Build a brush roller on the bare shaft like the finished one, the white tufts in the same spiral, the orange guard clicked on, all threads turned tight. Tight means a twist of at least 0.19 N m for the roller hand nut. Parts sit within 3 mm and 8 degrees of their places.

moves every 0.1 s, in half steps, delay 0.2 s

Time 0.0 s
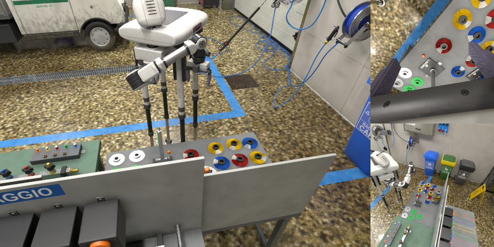C539 R514659534500600500590500457110e436637509

hold
R500494500
R500482500e500482500
R500466500e500466500
R500454500e500456500
R500450500e501454502
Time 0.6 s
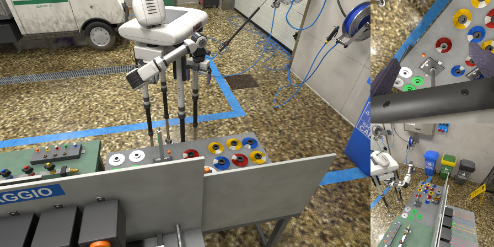C539 R514657534500600500590500457110e436636509

R500452500e501454502
R500456500e500458500
R500458500e500458500
R500464500e499460498
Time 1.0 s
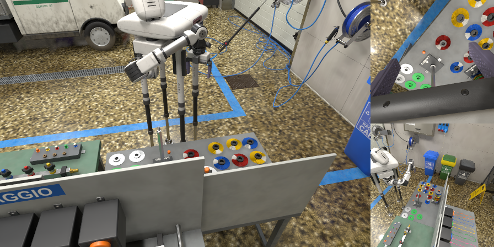C539 R514646534500600500590500457110e436626509

R500476500e498468496
hold
hold
hold
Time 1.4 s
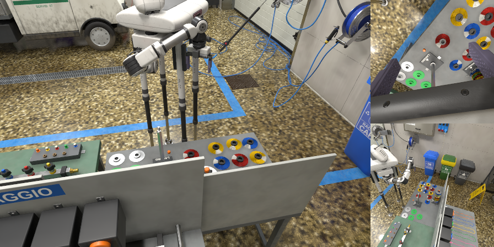C539 R514639535500600500590500457110e436618509

hold
hold
R500498500 B500501501
B498504508
B495509520
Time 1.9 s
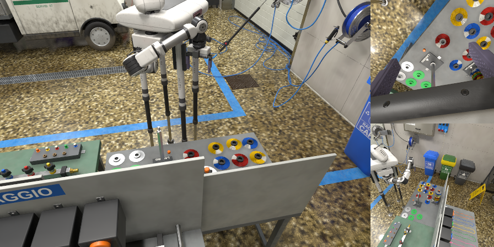C539 R514639534500600500590500457110e436617509

B492514533
B489519544
B486524553
B484528561
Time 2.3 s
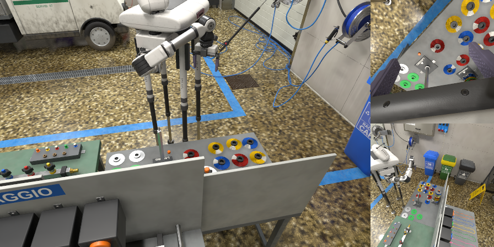C539 R526639539500600500593500463110e447617507

B482531568
B481532573
B480533575
B480532574
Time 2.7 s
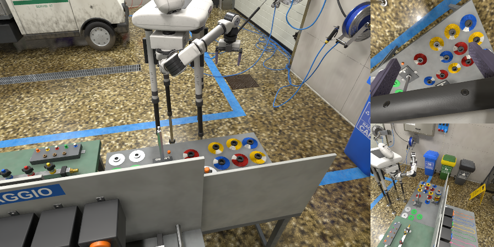C539 R555639551500600500598500479110e485617508

B481532572
B482530568
B484527562
B486523554
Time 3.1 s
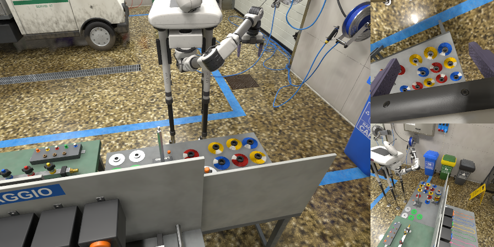C539 R589639576500600500600500501110e531617519

B489519544
B492515532
B495509520
B498504508
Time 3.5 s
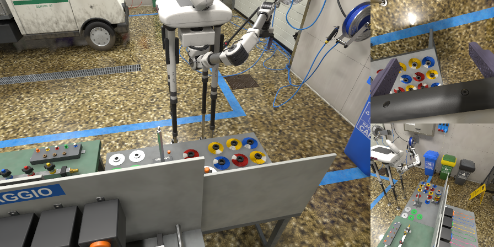C539 R611639599500600500598500518110e563617533

hold
hold
hold
hold
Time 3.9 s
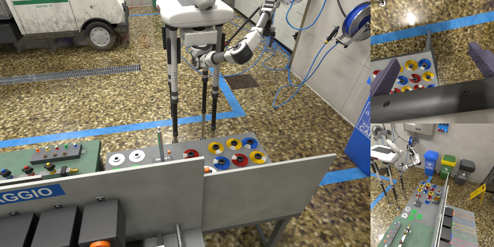C539 R615639605500600500598500521110e569617537

hold
hold
R491490496505502497462
R481476489513506494500
R470464484520510490500
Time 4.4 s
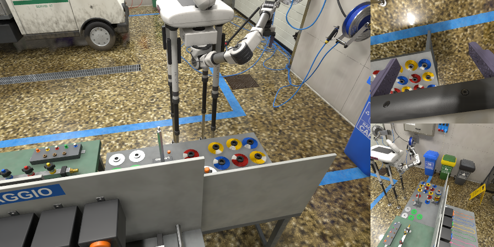C539 R615639605500600500598500521110e569617537

R461456479525510487500
R455450478529510486500
R453446477532512484500e424520455
R452446475532512484500e410514458
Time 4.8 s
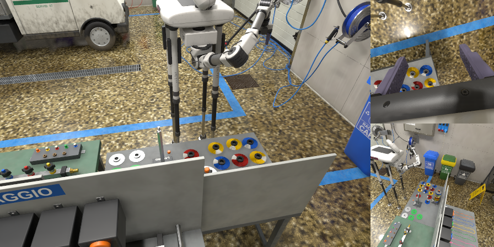C539 R610633602506599511598492516083e561620530

R452446475531510482500e419524463
R453446477531508482500
R453448477534506483500
R451448478534506483500
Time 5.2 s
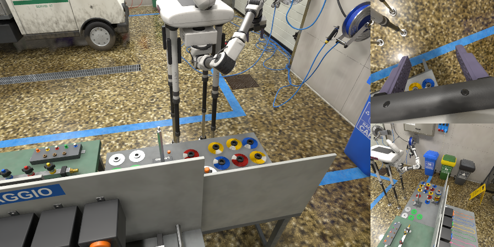C539 R600622597520593532597478504072e544624521

R451448478533506481500
R451448478531506482500
R451450478531504482500
R452450479533504481500
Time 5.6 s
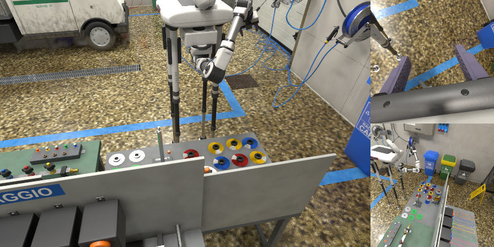C539 R590610592534578552593465492072e533635515

R452452479532504479500
R452452479532502479500
R452452479532502479500
R452454479532500479500
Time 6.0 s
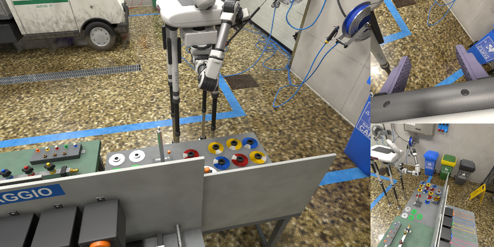C539 R577598587548555568586454477072e524646513

R450454480531500478500
R450456480529500479500
R450456480529500479500
R450456480531500478500
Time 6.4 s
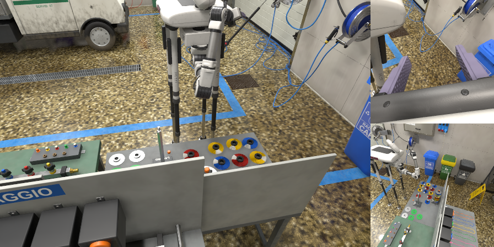C539 R568589583555532577578448466072e519656512

R448458481531500478500
R449458483530498476500
R449460483530498476500
R451460482530498476500
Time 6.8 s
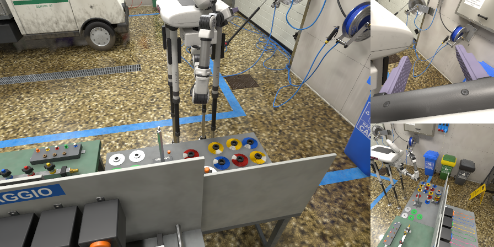C539 R556578578559501581568445452072e516666513

R449462483529498477500
R447464484528498475500
R447464484529498474500
R450466485529496474500
